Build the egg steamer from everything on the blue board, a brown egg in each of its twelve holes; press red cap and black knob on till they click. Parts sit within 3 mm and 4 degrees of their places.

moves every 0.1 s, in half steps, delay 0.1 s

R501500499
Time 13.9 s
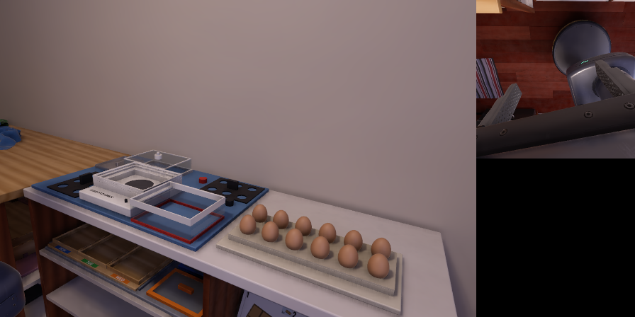C517 R349520410500600500598500480110e386455336

R507502507
R515504519
R529512541
R548518565
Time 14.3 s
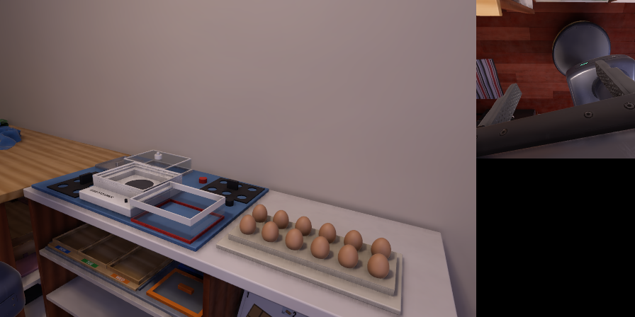C517 R352521415500600500598500480110e385455338

R563524585
R571528597
R573530602
R574530603
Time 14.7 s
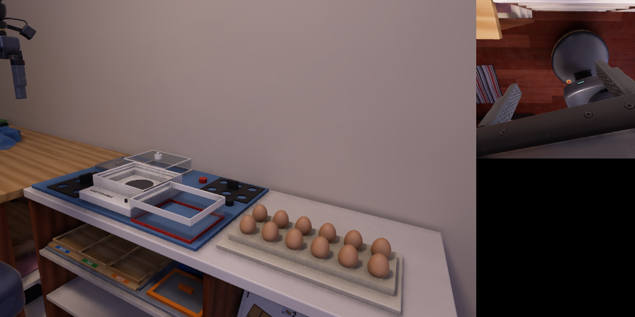C517 R366527435499600499598501480110e380455354

R575530605
R574530603
R574530603
R574530603
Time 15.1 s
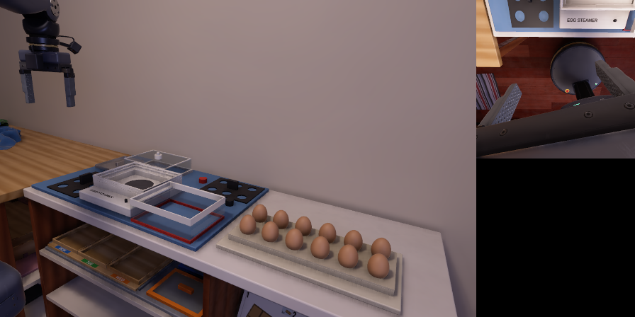C517 R379532455499600499598501480110e381458370

R574532603
R574532603
R570534596
R562536587
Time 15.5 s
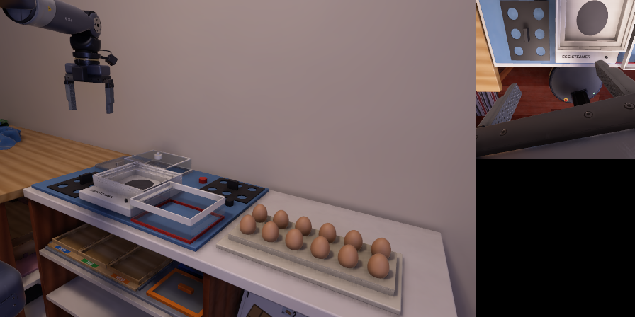C517 R397540480499600499598501480110e388471397

R545532565
R526526538
R512516516
hold
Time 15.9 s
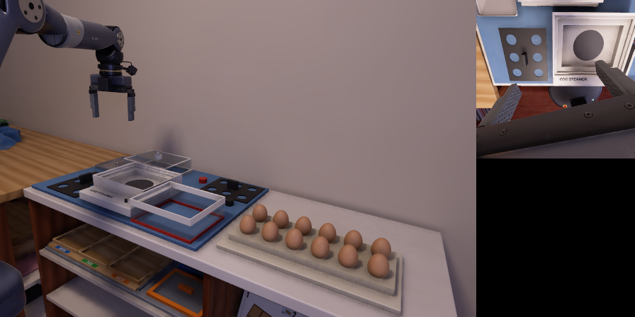C517 R403546489499600500598501480110e392479406

hold
R500498497
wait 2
R502496496
hold
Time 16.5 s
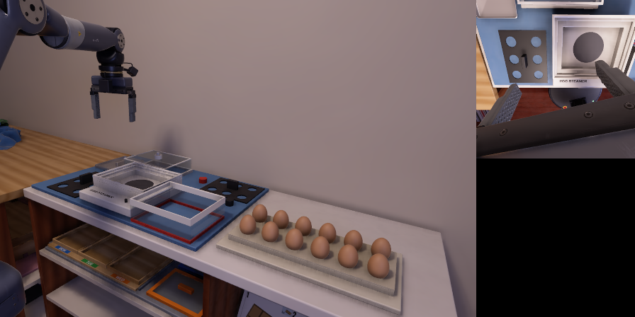C517 R404546490500600500598500480110e392480407

hold
hold
B501501498
B507505489
B518513473
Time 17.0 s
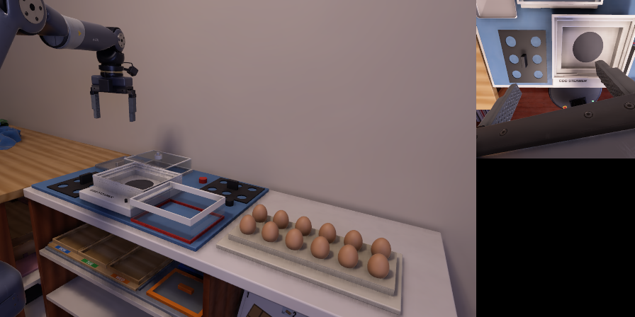C517 R404546490500600500598500480110e392480407

B529520456
B537525443
B541527438
B541527438
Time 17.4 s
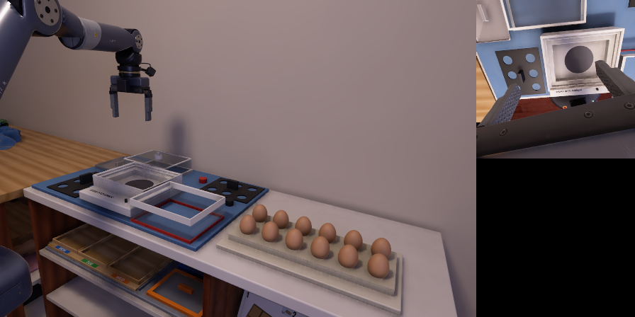C517 R418546498500600500595500468110e396480417

B536525445
B527519458
B516511474
hold
